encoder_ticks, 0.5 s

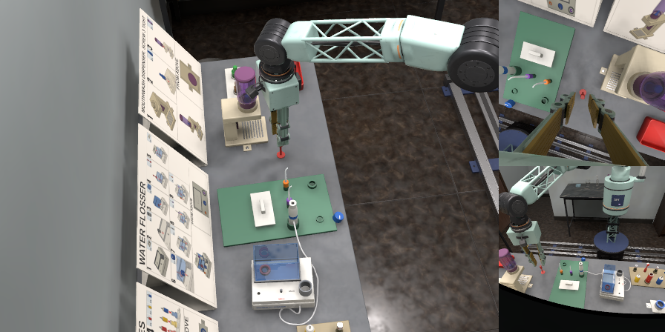R joints 27 77 29 1 74 -38, 1018 -490 112, 0 2 -100, 19 -98 -2, 36. Torso joints 216. Camera 1123 667 1546, 0 -59 -81, -99 9 -6
2352,2928,2383,2062,2890,1612,36,216

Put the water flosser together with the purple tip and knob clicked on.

2350,2920,2405,2050,2865,1628,36,216
